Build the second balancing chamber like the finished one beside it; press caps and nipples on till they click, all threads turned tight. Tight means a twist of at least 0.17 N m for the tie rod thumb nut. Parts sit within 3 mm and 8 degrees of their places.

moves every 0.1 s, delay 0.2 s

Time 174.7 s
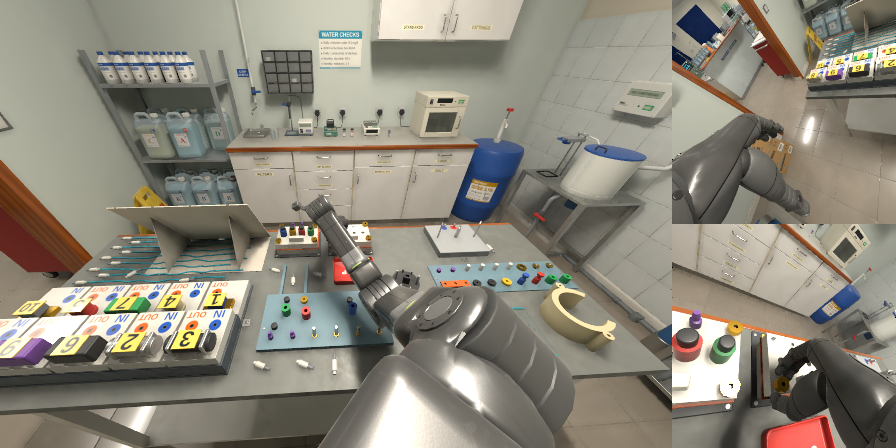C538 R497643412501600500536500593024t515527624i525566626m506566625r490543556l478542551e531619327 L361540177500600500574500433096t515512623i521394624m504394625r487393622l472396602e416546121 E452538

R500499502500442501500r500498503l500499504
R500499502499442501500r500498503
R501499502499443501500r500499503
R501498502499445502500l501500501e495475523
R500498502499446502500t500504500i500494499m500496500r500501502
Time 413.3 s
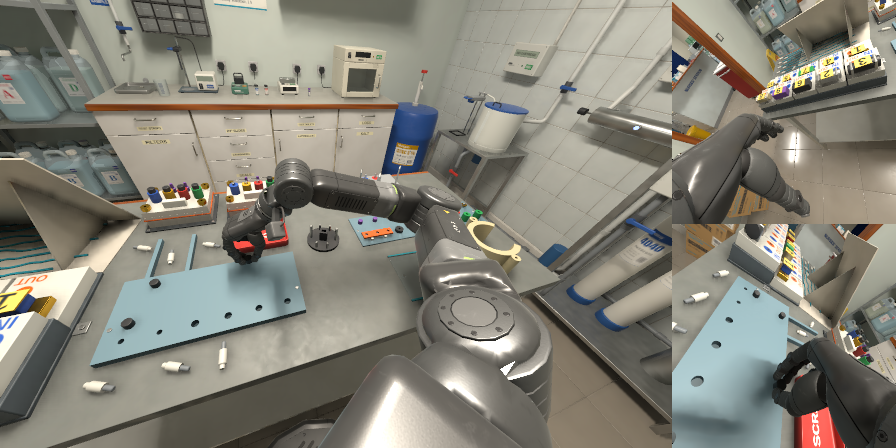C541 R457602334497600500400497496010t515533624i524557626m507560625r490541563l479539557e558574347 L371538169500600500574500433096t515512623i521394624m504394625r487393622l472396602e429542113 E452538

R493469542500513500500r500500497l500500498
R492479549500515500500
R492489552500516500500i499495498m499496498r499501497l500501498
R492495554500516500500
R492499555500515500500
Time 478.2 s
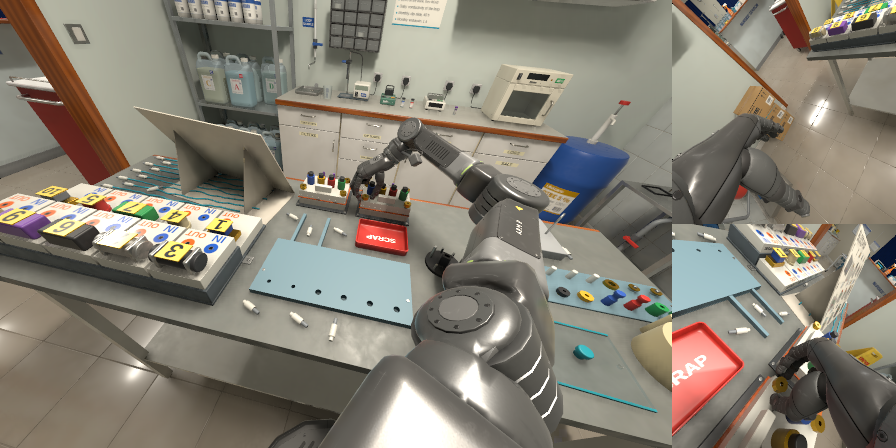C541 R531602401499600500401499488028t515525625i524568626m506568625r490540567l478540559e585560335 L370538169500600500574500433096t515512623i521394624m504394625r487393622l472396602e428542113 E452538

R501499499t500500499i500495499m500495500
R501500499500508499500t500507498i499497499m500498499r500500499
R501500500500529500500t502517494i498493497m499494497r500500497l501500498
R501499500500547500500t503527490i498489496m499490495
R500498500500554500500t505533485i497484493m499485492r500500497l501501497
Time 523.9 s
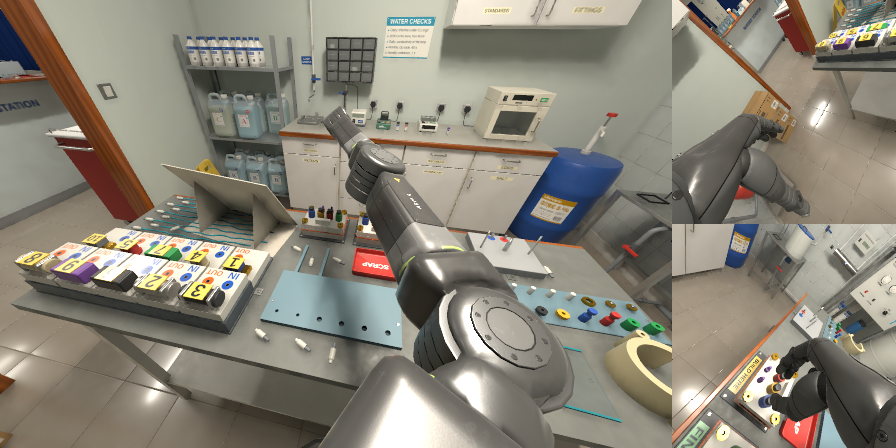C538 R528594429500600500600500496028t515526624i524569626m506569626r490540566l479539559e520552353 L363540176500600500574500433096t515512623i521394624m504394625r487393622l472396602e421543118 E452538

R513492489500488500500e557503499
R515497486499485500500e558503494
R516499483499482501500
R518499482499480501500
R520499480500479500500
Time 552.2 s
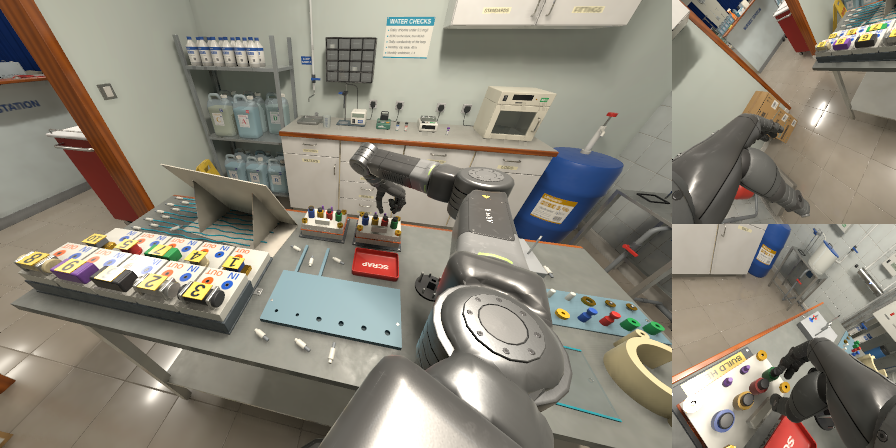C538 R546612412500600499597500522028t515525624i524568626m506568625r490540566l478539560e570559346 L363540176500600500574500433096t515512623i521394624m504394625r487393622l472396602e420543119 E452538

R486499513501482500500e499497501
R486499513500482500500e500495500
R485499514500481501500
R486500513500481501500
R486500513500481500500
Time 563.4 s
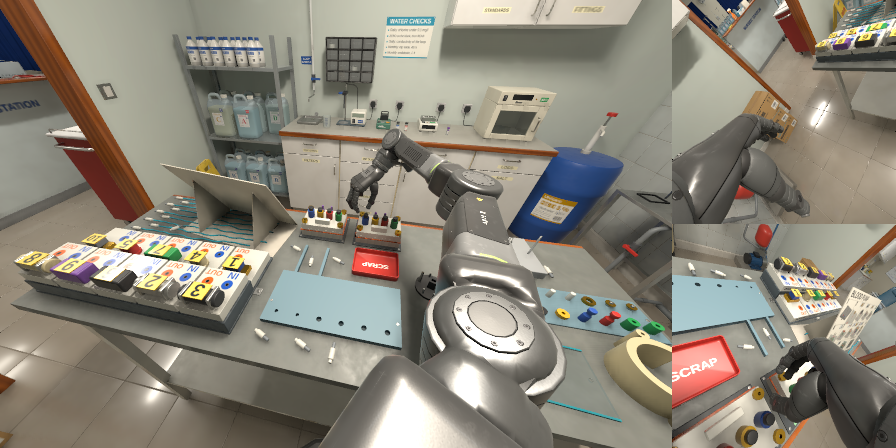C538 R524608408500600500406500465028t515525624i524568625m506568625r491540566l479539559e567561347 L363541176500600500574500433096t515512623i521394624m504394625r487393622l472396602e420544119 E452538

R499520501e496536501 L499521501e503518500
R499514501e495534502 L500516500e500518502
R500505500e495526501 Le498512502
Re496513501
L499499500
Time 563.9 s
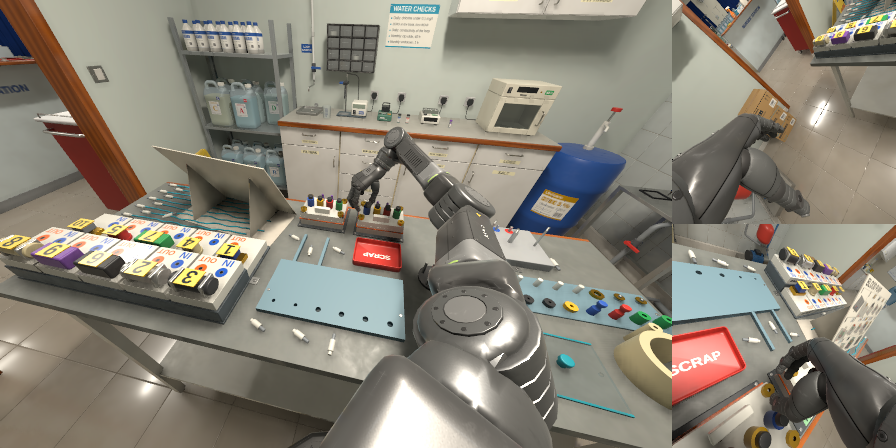C539 R526607405500600500406500466028t515525624i524568625m506568625r491540566l479539559e567569345 L365540174500600500574500433096t515512623i521394624m504394625r487393622l472396602e423542117 E452538

hold
hold
L499500500
R498506501
R497517502
R497526502
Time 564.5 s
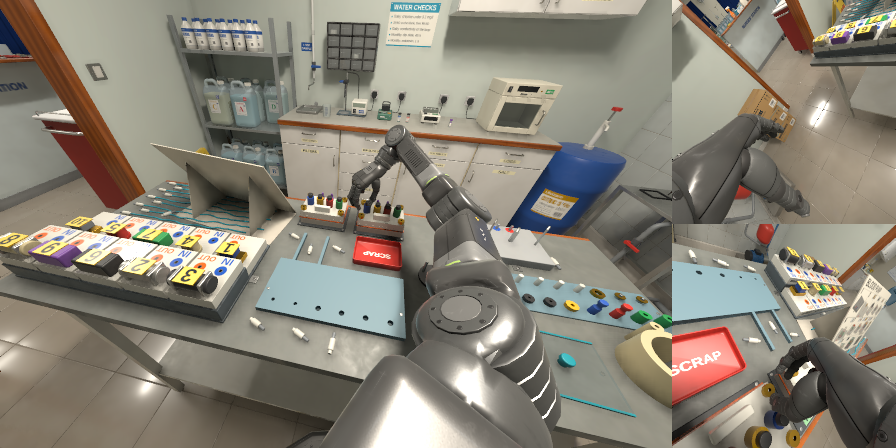C539 R527606405500600500406500466028t515525624i524568625m506568625r491540566l479539559e566572345 L365539173500600500574500433096t515512623i521394624m504394625r487393622l472396602e423543117 E452538

R498527502
R500519501t500504500i500496500m500495500
R500509500500501500500
Rm500495500
R500499500501501500500t500503500i500496500m500495500
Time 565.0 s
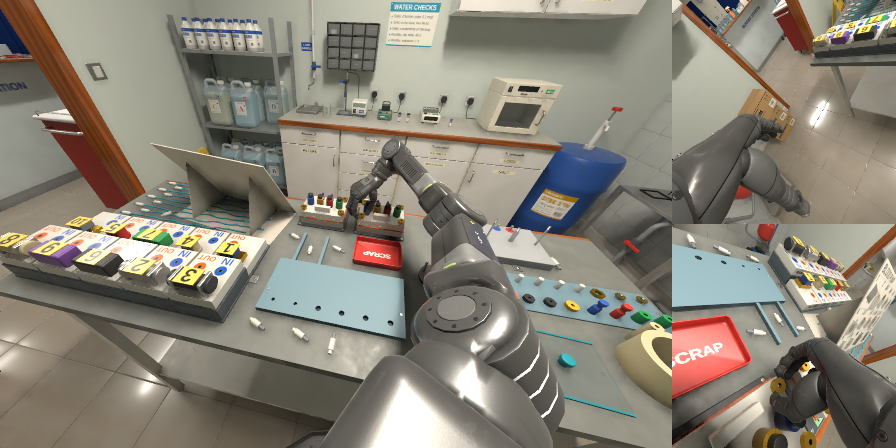C539 R526617406500600500406500466027t515526624i524567625m506567625r491540566l479539559e566575345 L365539173500600500574500433096t515512623i521394624m504394625r487393622l472396602e423543117 E452538

R501499501501512500500t500503500e521492492
R501499501501532500500t500498500i500496500e547474480
R501499499500547500500t500509498i499497499m500496498r500500499l500500499
R500499498499552501500t502520493i498491497m500490495r500500497l500500498
R499499500500551501500t503532486i497486494m499484491l501500497e528439480
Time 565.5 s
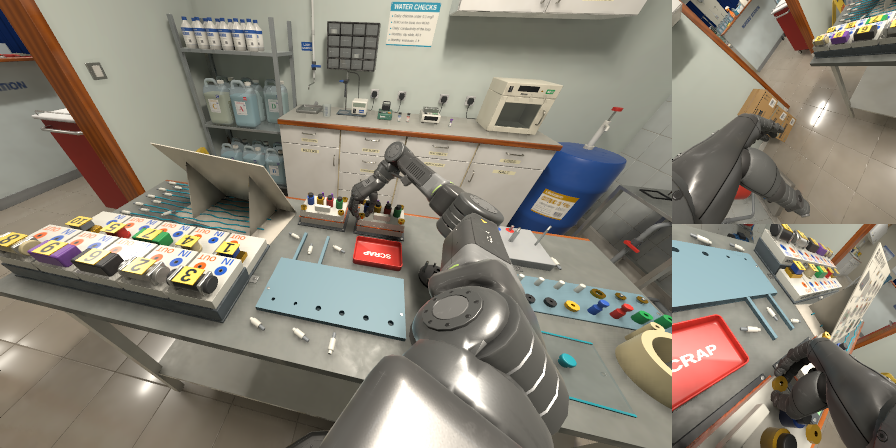C539 R527618406501600501401501486018t515530624i525563625m506561626r491540566l479539559e575571341 L365539173500600500574500433096t515512623i521394624m504394625r487393622l472396602e423543117 E452538

R499499501500543501500t505533484i497484493m499479489r500500497
R500499502501536501500t508533484i497485494m498476488r499500497l501501497
R501499503500532500500i497487495m497474487
R500499503500526500500t513531486i497489496r500500497l500500498
R501499503501516500500t515528488i498492497m493478490r500501497l500500498
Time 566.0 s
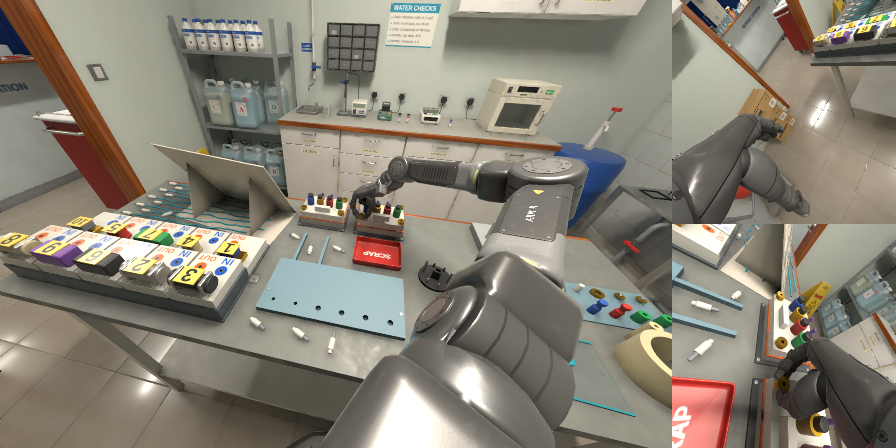C539 R526618406500600500421500562012t509534623i524558624m511565626r490540562l479539556e588547333 L365540173500600500574500433096t515512623i521394624m504394625r487393622l472396602e422543117 E452538

Rt519524491i499497499m495479491l500500498
Rt521521493i500500499m496481491r500501497l500501498
Rt521517495i500502501m497482492
Rt514513496m496484493
R502499505500501498500t506506499m498493498r500500501
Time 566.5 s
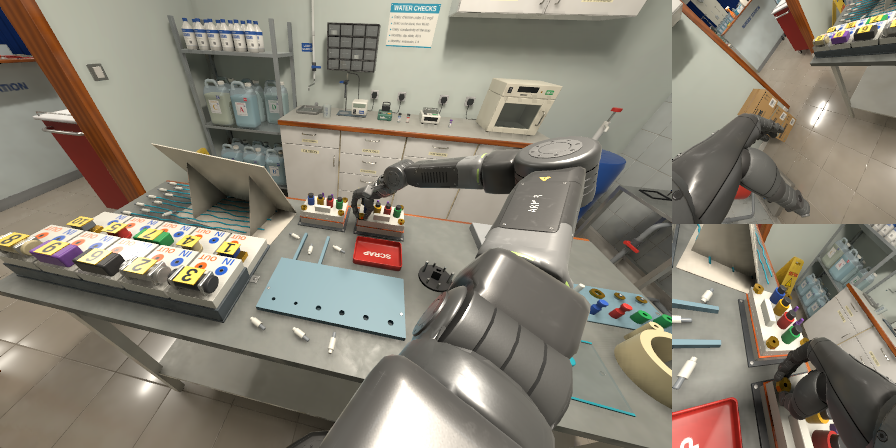C539 R526618405498600500437499578013t505534622i523556623m510567628r490541558l479540553e588540332 L365540173500600500574500433096t515512623i521394624m504394625r487393622l472396602e423543117 E452538

Rt490498500i500499500m501500500l500499501
R503499505t490498500i500501500m501502500
R503499505501500499500t490498499i500502500m501503500
Rt494499499i500503500m500503500
Rt496497499i500505500m500504500
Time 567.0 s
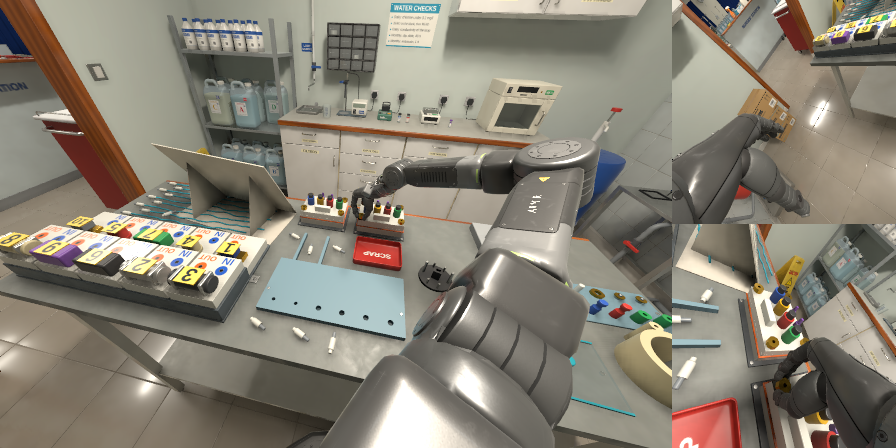C539 R525618405499600500437500578016t511531624i523557624m509567628r490541558l478540553e588541332 L365540173500600500574500433096t515512623i521394624m504394625r487393622l472396602e423543117 E452538

Rt503494500i500509500m498502499r500500502l501500502
Rt507495501i500510500m498500498l501500505
Rt508497501i500507501m498498498r500499506
Ri500501501m498497499
R499500500499495500500t503500501m498497499r500499505l500500502
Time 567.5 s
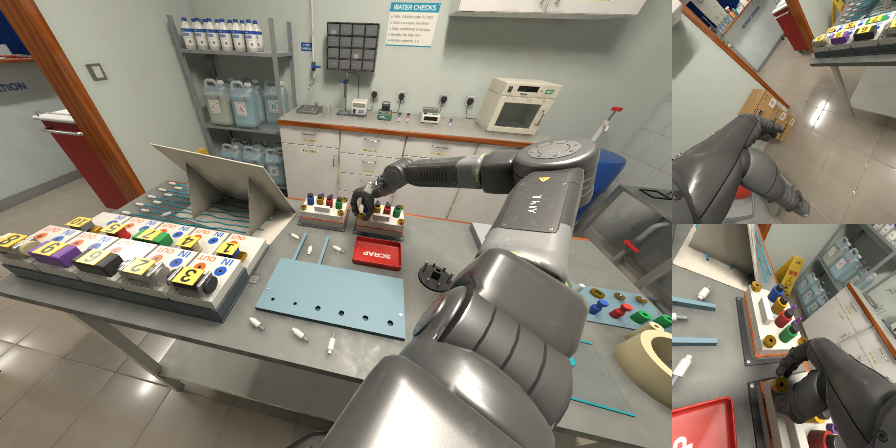C539 R526618406500600500437500578029t509526623i523567624m508572627r490541560l479539555e587541332 L365539173500600500574500433096t515512623i521394624m504394625r487393622l472396602e422543117 E452538

R499500501499483500500l500500502
R499500501500473500500
R499500501500469500500
R499500501500462500500
R498500501500454500500
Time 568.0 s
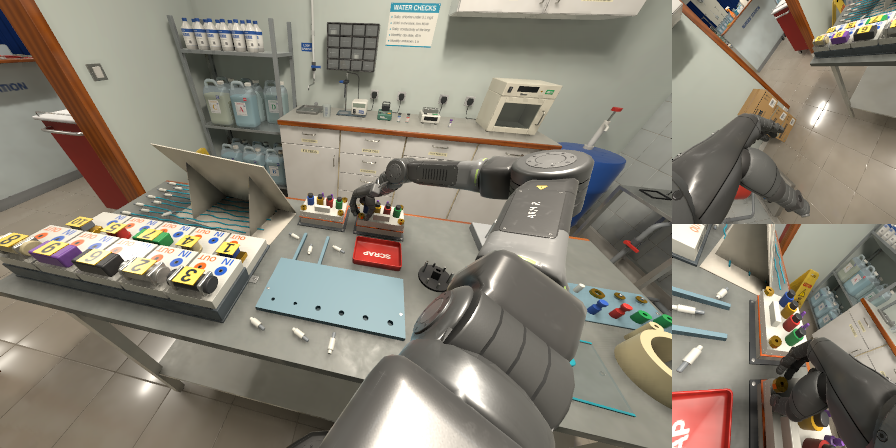C539 R526618406500600500422500563028t514525625i523568625m506568625r490540566l479539559e588547332 L365540173500600500574500433096t515512623i521394624m504394625r487393622l472396602e422543117 E452538

R499500501501449500500
R500501501501449499500e451547527
R499500500500456499500t501505500i500496500m501496500
R499500499499475499500t500506500
Ri500496500m500495500
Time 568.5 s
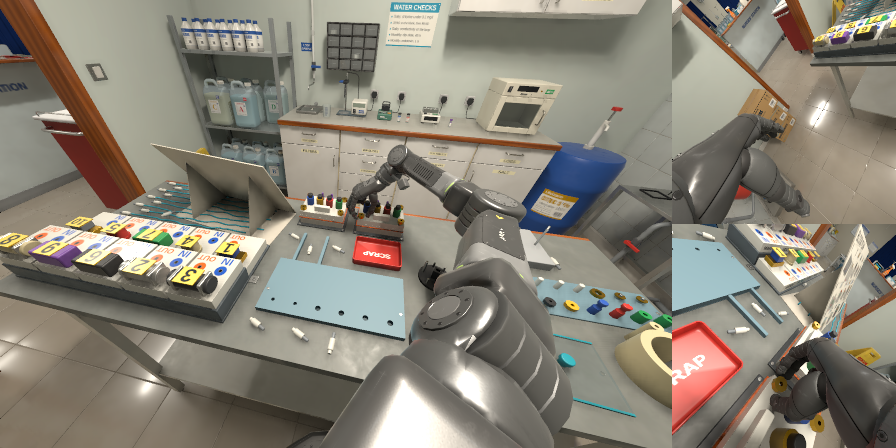C539 R526618406499600501401499488028t515525625i523568625m506568625r490540566l479539559e575571341 L365539173500600500574500433096t515512623i521394624m504394625r487393622l472396602e422543117 E452538

R502500499t500500499i500496500m500495500
R501500499501509499500t501503499i500499500m500499500
R501500501501529499500t502514496i500496498m500496498r500501499l500500499e540479483
R501499500500546499500t503528490i499490496m499490495r500500497l500500497 Le501498500
R500499499499553501500t505537483i497482493m499484492
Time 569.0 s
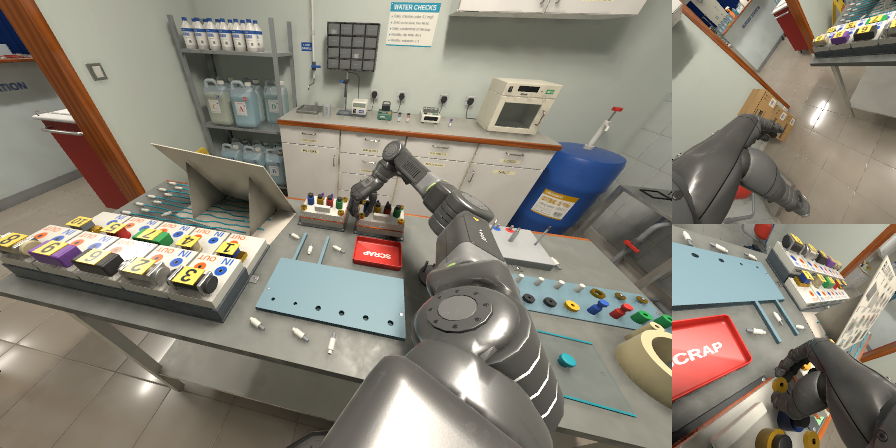C539 R526618406500600500404500471019t514528624i523562625m506562625r490540566l479539559e569573344 L365539173500600500574500433096t515512623i521394624m504394625r487393622l472396602e422543117 E452538

R499499499500552501500t507534484r500500497l501501497
R499499500501545500500t511534484i497483493m499481491r500500497l501501498
R499499501501537500500t515533485l501501498
R500498501500533500500t518530486i497486494r500500497l500500498
R500498501500527501500t520526489i497490496m498486494l500500498
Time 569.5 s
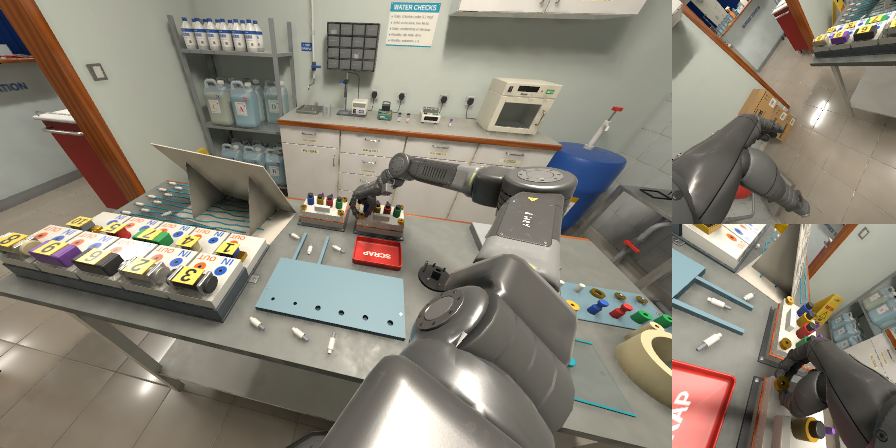C539 R526618406501600500414501551010t504536622i524559624m507563625r491540562l479540556e588551333 L365539173500600500574500433096t515512623i521394624m504394625r487393622l472396602e423543117 E452538

R500498502501515500500t520523491i497492497m498487494r499500497l500500498
Rt521520493i498494498m498488495r499501498l500501498
R501499504500502500500t520519493i498495498m499487494
Rt518518493i498495498m499485493r500501499l500501498
Rt514516495i498495498m499487495r500501499
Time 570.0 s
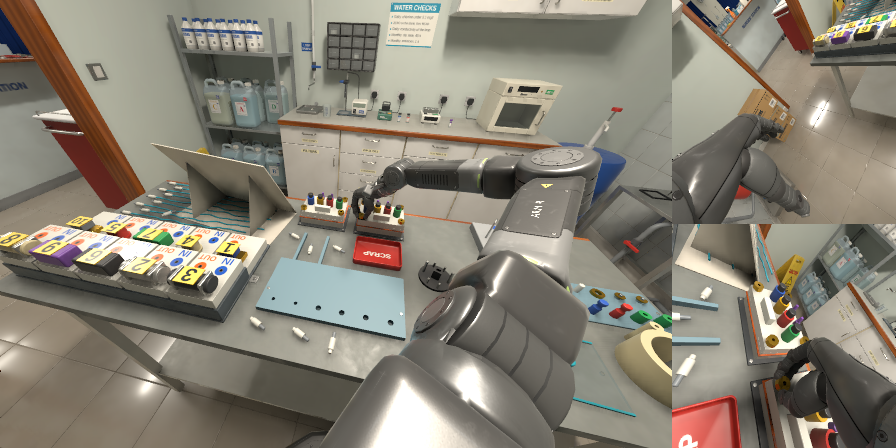C539 R526618405500600500437500578011t507535623i524558624m506565625r490540558l479541553e589544331 L365539173500600500574500433096t515512623i521394624m504394625r487393622l472396602e423543117 E452538

Rt506507498i499498499m500495498l500500499
R500498504501500500500t499500500i500501500m500501500r500500501l500499501
Rt499500500m501502500r500499501
R499499503500499500500t499499500i500502500m500503500
Rt500499499i500502500m500503500
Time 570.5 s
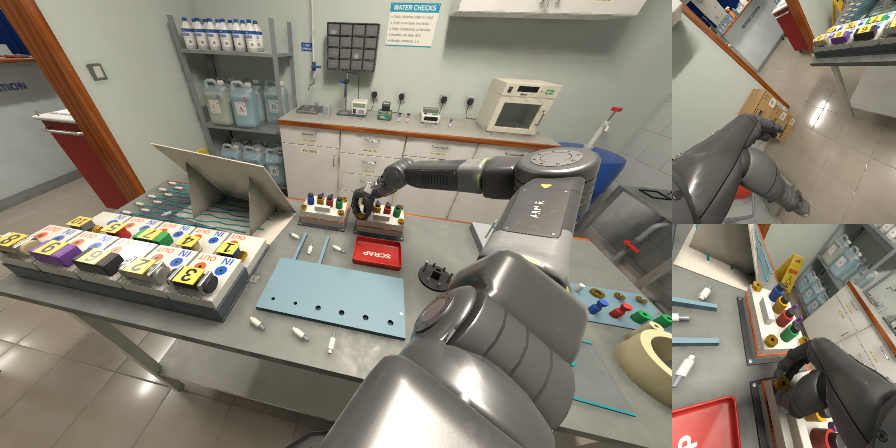C539 R526618405500600500438500578014t509533623i525559624m506564625r490541557l478541551e589544331 L365539173500600500574500433096t515512623i521394624m504394625r487393622l472396602e423543117 E452538

Rt501496499i500504500m500505500
Rt504494500i500507500r500500503l501499504
Rt506494501i499507501m500501500r500499504l501499503
Rt505497501i499504501m500498500
Rt503499501r500500502l500500502
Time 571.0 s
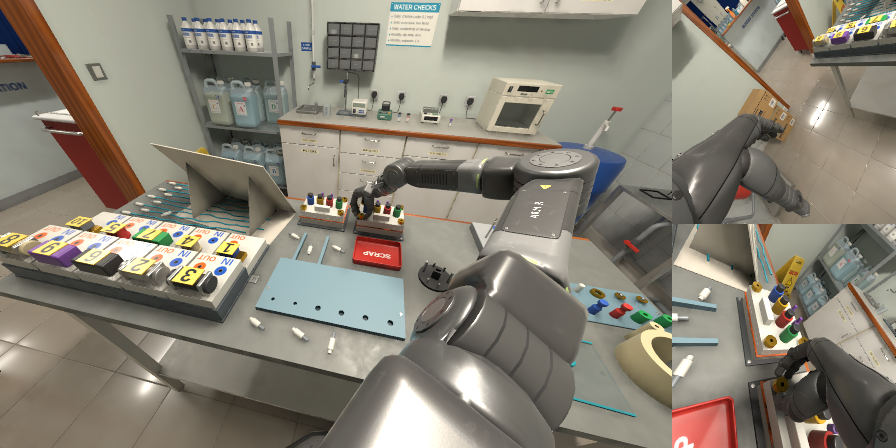C539 R526618406500600500437500578024t509528623i525564624m506570625r490540558l478540553e589545331 L365539173500600500574500433096t515512623i521394624m504394625r487393622l472396602e422543117 E452538

Rr500500502e503508499
Rr500500502
R499499501r500500502l500500502e503511499
Rt501500500r500500502e504512498
Rr500500502l500500502
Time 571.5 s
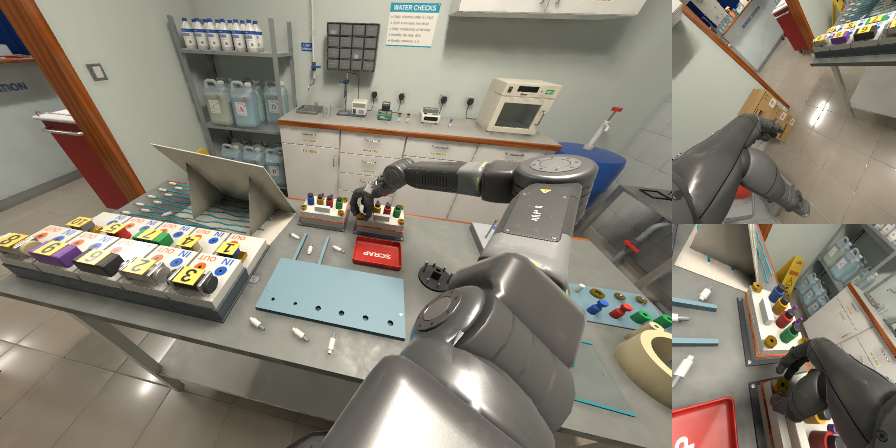C539 R526618406499600500437500578028t514525624i524568625m506568625r490540563l478540557e590547331 L365540173500600500574500433096t515512623i521394624m504394625r487393622l472396602e423543117 E452538

Re502506499
Rr500501501
Rl501500501e502509500
hold
Re502507500
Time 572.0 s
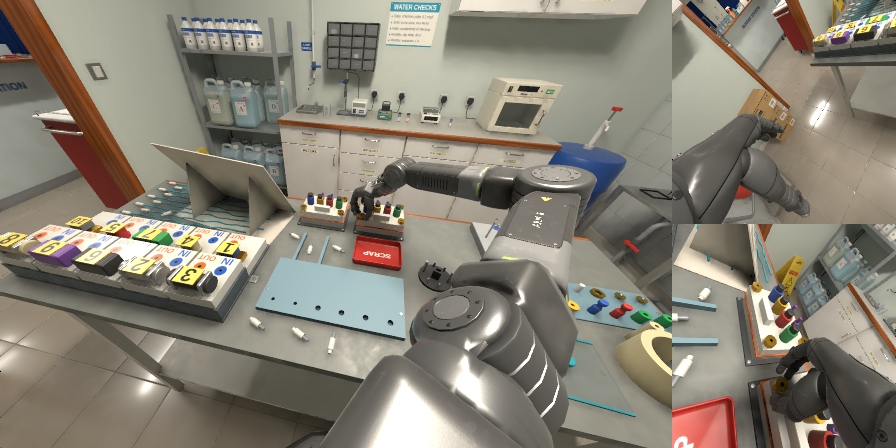C539 R526617406500600500437500578028t515525624i524568625m506568625r490540566l478540559e591551330 L365539173500600500574500433096t515512623i521394624m504394625r487393622l472396602e422543117 E452538

hold
Re502506500
hold
Re502506500
hold
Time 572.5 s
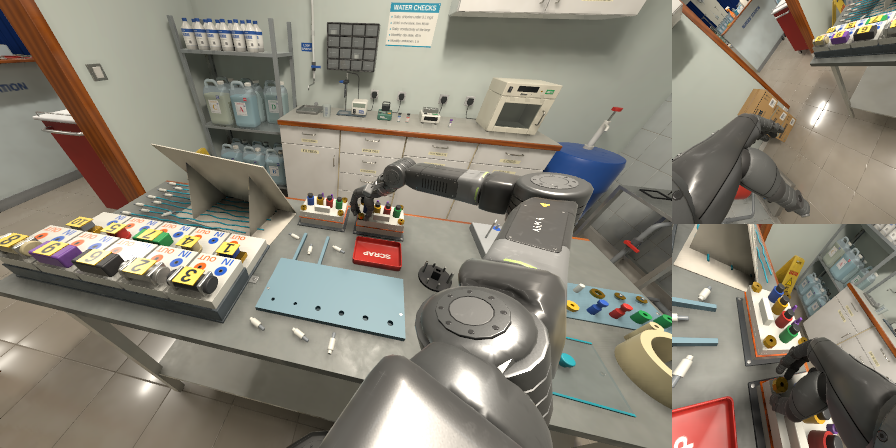C539 R526618406500600500437500578028t515525624i524568625m506568625r490540566l479540560e591554330 L365539173500600500574500433096t515512623i521394624m504394625r487393622l472396602e422543117 E452538

Re501507499 Le499501500
Le504497498
Re501506499 Le504497498
hold
hold
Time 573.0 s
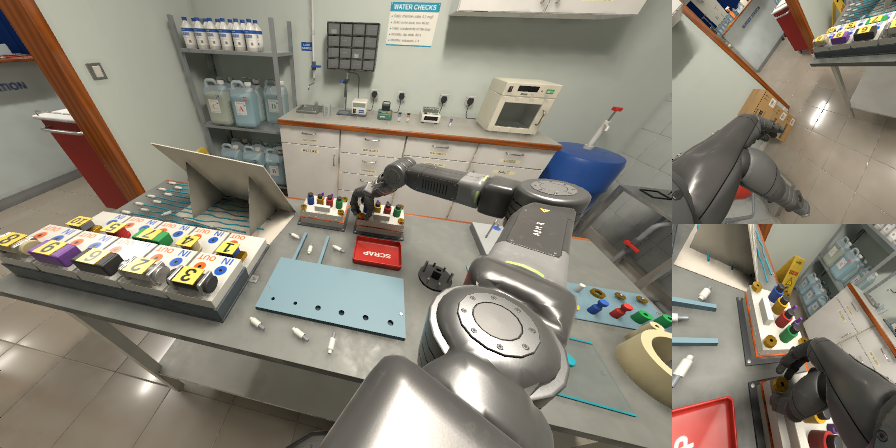C539 R526617406500600500437500578028t515525624i524568625m506568625r490540566l479540560e592557330 L365539173500600500574500433096t515512623i521394624m504394625r487393622l472396602e423543117 E452538

hold
hold
R499485501
R500471501
R506461503500498500500
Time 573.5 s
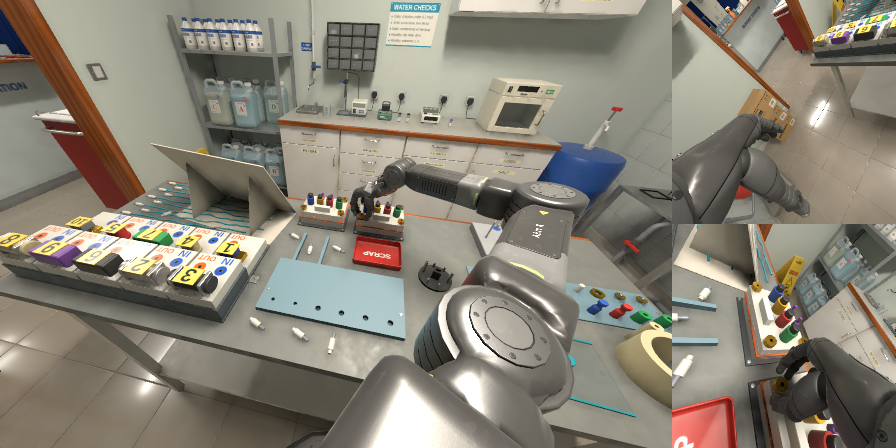C539 R526617406500600500437500578028t515525624i524568625m506568625r490540566l479540560e592558330 L365539173500600500574500433096t515512623i521394624m504394625r487393622l472396602e423543117 E452538

R514462506500494500500
R524473510500488500500
R532488514500483499500
R537497517500481499500
R540500518500481500500
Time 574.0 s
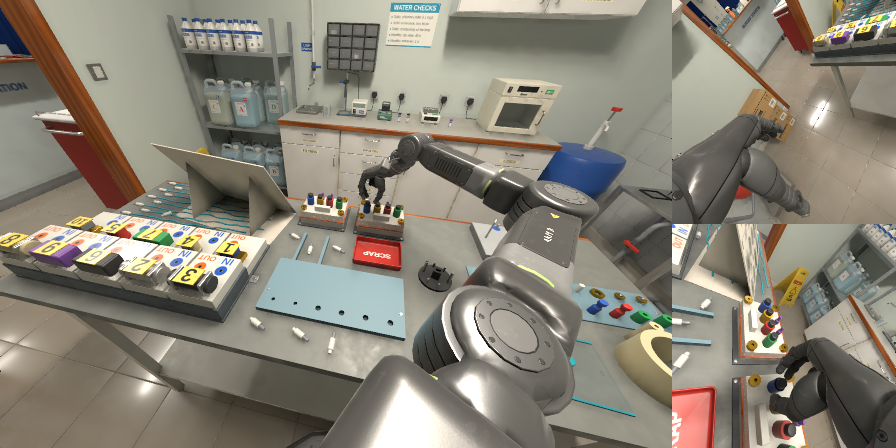C539 R534601409500600500428500570028t515525624i524568625m506568625r490540566l479540560e593558329 L365540173500600500574500433096t515512623i521394624m504394625r487393622l472396602e423543117 E452538

R540500517500481500500
R539500516500481499500
R534501514500482499500
R530503513500484499500
R523508510501488499500
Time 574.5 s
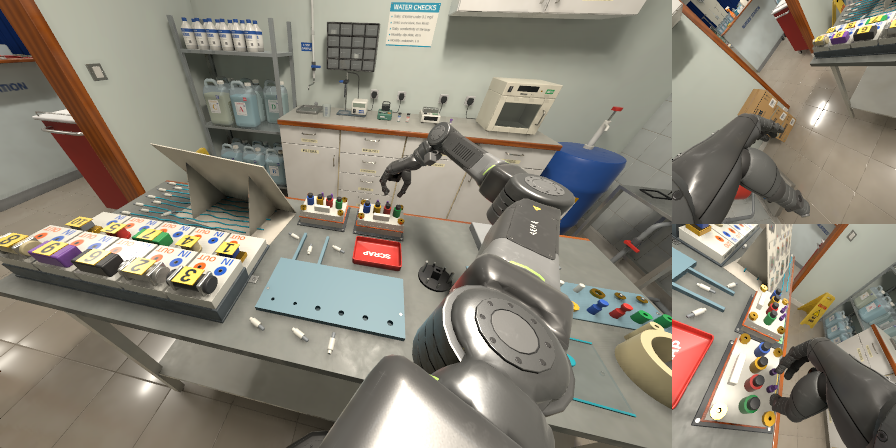C539 R554601417500600500409500541028t515525624i524568625m506568625r490540566l479540560e587557334 L365539173500600500574500433096t515512623i521394624m504394625r487393622l472396602e423543117 E452538

R515514506501493499500
R508514503
hold
hold
hold
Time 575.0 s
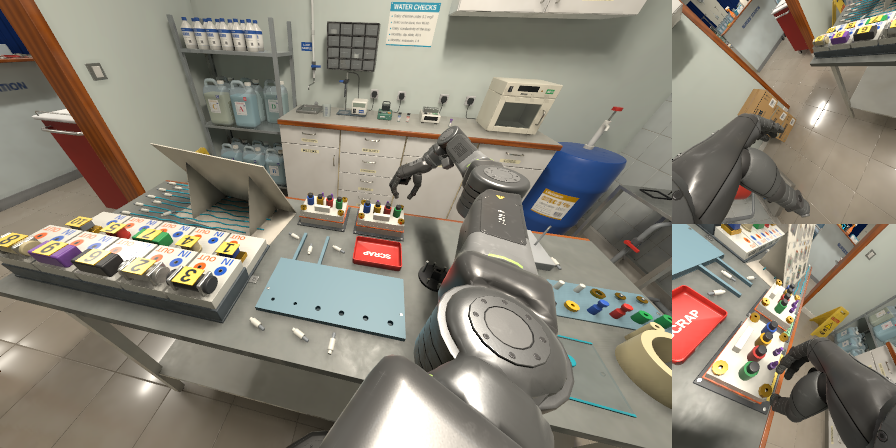C539 R564606420500600500404500527028t515525624i524568625m506568625r490540566l479540560e576557342 L365539173500600500574500433096t515512623i521394624m504394625r487393622l472396602e423543117 E452538

hold
R499511500
R499523499
R500527499
R500523500t500503500i500498500m500498500
R499513500500501501500t500505500i500496500m500496500
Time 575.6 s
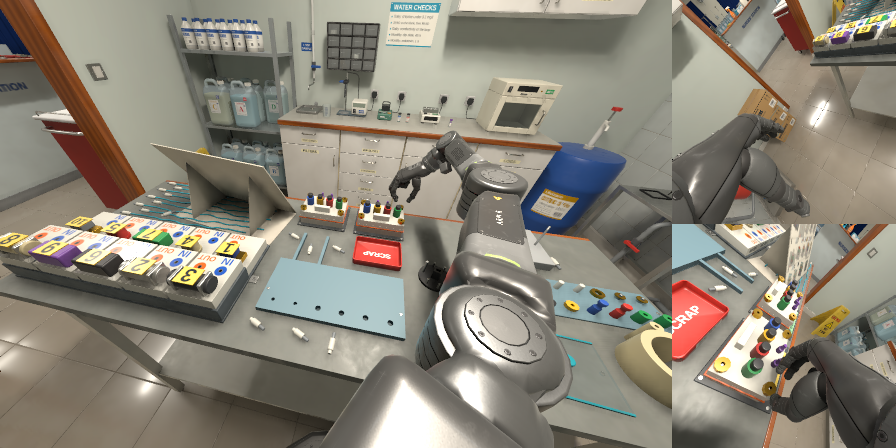C539 R564611420501600500404501527028t515525624i524568625m506568625r490540566l479540560e576559342 L365539173500600500574500433096t515512623i521394624m504394625r487393622l472396602e423543117 E452538

Ri500496500m500496500
R499499499500501500500t500504500i500496500m500496500
R499499499500503500500t500504500i500496500m500496500
R500499500500514500500t500500499i499500500m500501500
R499499500500525499500t502513496i499495498m500495498r500500499l500500499
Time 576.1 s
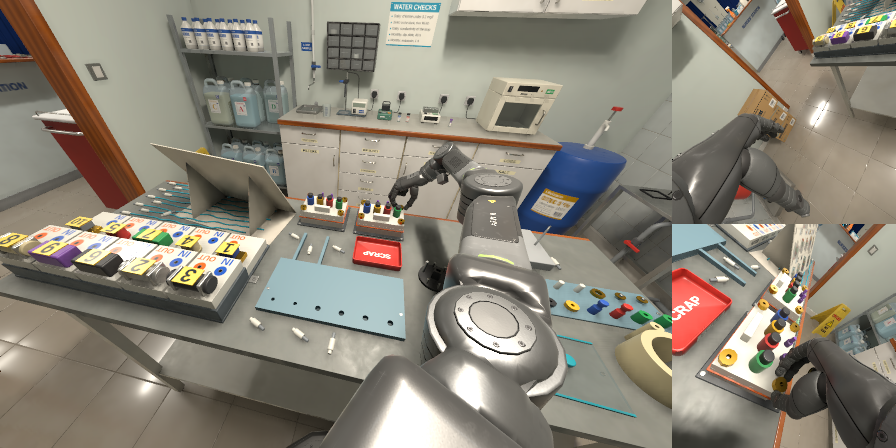C539 R564618420500600500404500528020t515529624i524564625m506564625r490540566l479540560e576561342 L365539173500600500574500433096t515512623i521394624m504394625r487393622l472396602e423543117 E452538

R499499499500531499500t503524491i498489496m500490495r500500497l500500497
R499499499500532500500t504531487i498484494m499485493
R499499500500534501500m499485493r500500497
R499499501500537500500r500500497l501500498
R500499501500537500500t508534484i497485494m500481491l501501498
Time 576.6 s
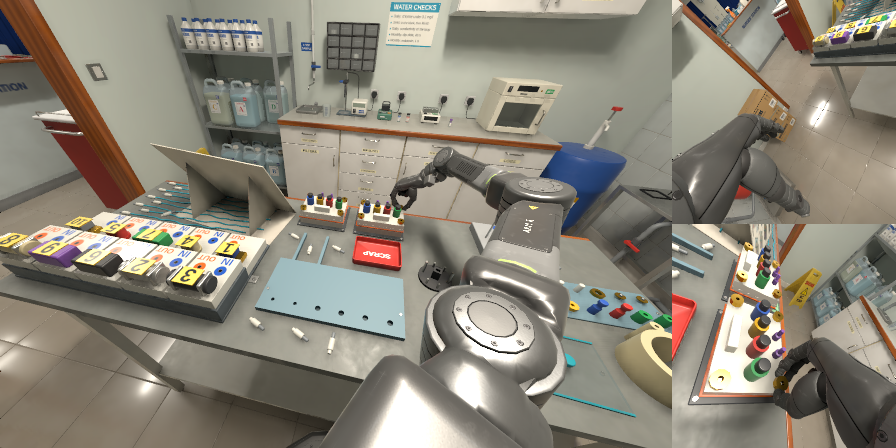C539 R564618420501600500424501565014t513533623i524561625m506563625r490540564l479540557e590557331 L365539173500600500574500433096t515512623i521394624m504394625r487393622l472396602e423543117 E452538

R500498501501536500500t510533483r500500497l501501498e509493490
R500498501501535500500t512532484i497486494r500500497l500500498
R500498501500534500500t513529486i497488495l500500498
R501498502500522500500t514527488i497489496m498482491r500501497l500500498
Rt515525489i497491496m498483491l500501498
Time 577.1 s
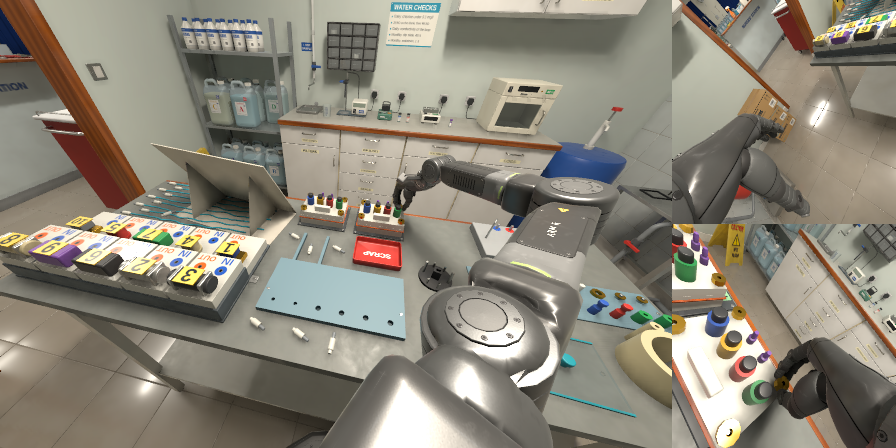C539 R563618419500600500477500597011t508535622i524559624m507564625r490540560l479540554e596553325 L365539173500600500574500433096t515512623i521394624m504394625r487393622l472396602e423543117 E452538

Rt516523491i498492497m498484493
Rt516522491i498493497m499485493r499501499
Rt515521491l500501499
Rt507511497i498496499m500493497
Rt498500500i500499500m501500500r501499500l500499500
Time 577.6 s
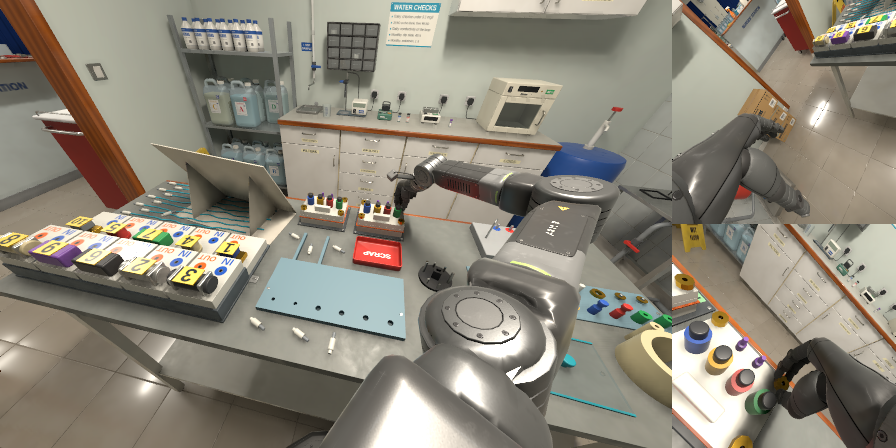C539 R563618419500600500495500600011t510535623i524559624m505563625r490541557l479541552e596553325 L365539173500600500574500433096t515512623i521394624m504394625r487393622l472396602e423543117 E452538

R501498502500500500500t497500500i499500500m501501500l500499501
R501499502t498499500i500501500m500502500
Rt500499500i500502500m500502500
R500500502t500499499i500503500m500503500
Rt502494500i499506500m500504500r500499502l501499502
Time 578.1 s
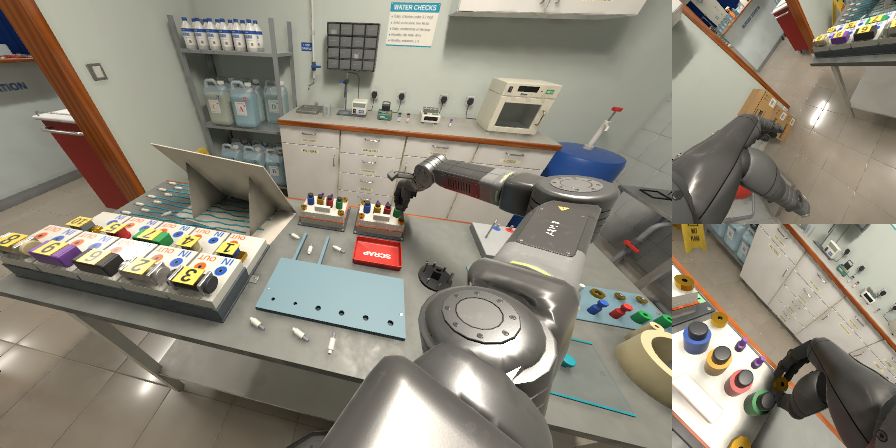C539 R563617420500600500495500600016t509532623i525560625m506565625r491541557l478541552e596553325 L365539173500600500574500433096t515512623i521394624m504394625r487393622l472396602e423543117 E452538

Rt505493500i499507500m500502500r499501505l501499504
Rt505495501i499505500r499500505l500499503
Rr499500503
Rt502500501i500500501r500500502l500500502
R499492500r500500502
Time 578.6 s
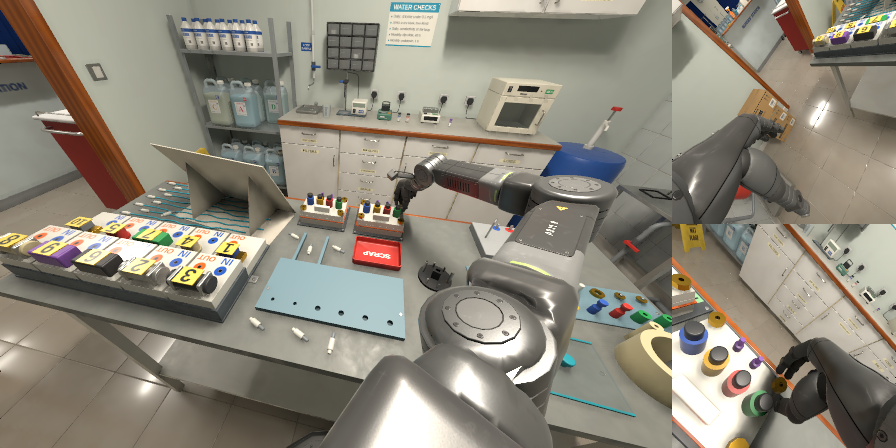C539 R563617420500600500495500600029t513525623i524568625m506568625r490541561l479540555e595553326 L365539173500600500574500433096t515512623i521394624m504394625r487393622l472396602e423543117 E452538

R499478500r500500502
R495467501500501500500r500500502l500500502
R488461502500503500500r500500502
R476467505500508500500r500500502
R464482508500513500500l501500501
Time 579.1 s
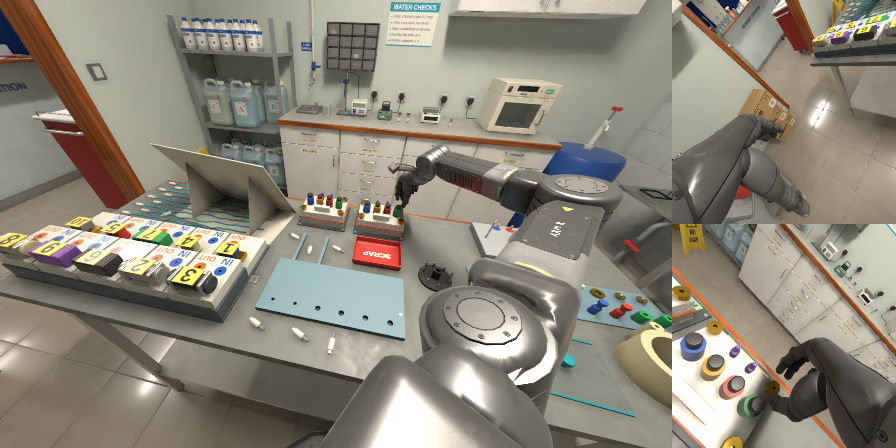C539 R563610420500600500496500600029t515525624i524568626m506568625r490540564l478540557e596552325 L365539173500600500574500433096t515512623i521394624m504394625r487393622l472396602e423543117 E452538

R454494510500517500500
R451499511499519499500
R452500510500519499500l500499501
R456502509500518500500
R465507507500514500500
